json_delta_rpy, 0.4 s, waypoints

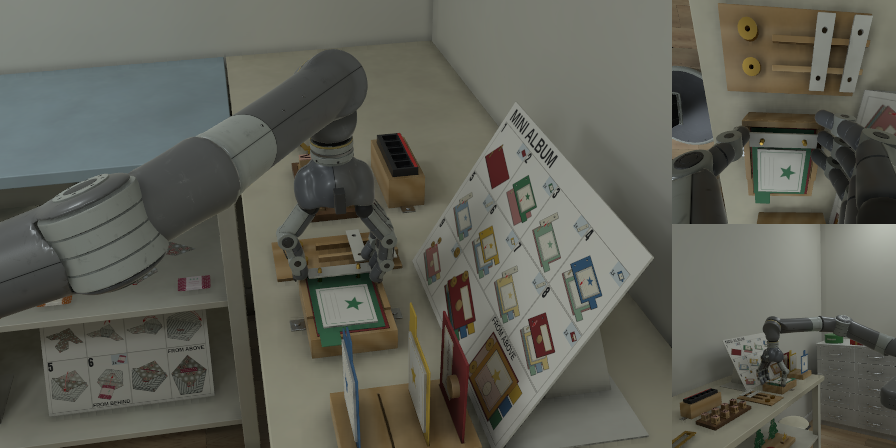R 646 300 60, 2 0 -100, 99 15 2, 90, tips 0 -58 176, 30 49 178, 0 56 178, -30 51 178. Base. Camera 662 -726 746, -1 86 -52, 100 0 -3

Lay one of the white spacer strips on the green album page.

{"arm": {"position": {"x": 0.0, "y": 0.1, "z": -0.2}, "grip": 1.00, "thumb": {"thumb_x": 0.0, "thumb_y": -33.2, "thumb_z": 0.7}, "index": {"index_x": 0.0, "index_y": 68.0, "index_z": -15.2}, "middle": {"middle_x": 0.0, "middle_y": 31.2, "middle_z": 0.9}, "ring": {"ring_x": 0.0, "ring_y": 65.4, "ring_z": -14.6}}}
